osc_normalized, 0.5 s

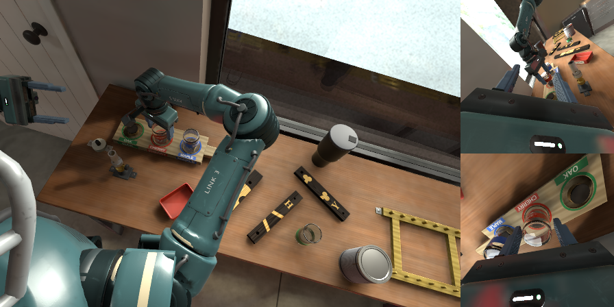R 485 -133 73, 0 -1 -100, 50 86 -1, 64. L 440 87 217, 0 -100 0, -65 0 -76, 68. Base. Camera 65 -269 783, 45 -11 -89, 4 -99 14

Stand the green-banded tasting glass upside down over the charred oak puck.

[-0.028, -0.044, 0.246, -0.001, 0.002, -0.014, -0.15, 0.000, 0.000, 0.000, 0.000, 0.000, 0.000, -0.23, 0.000, 0.000, 0.000]
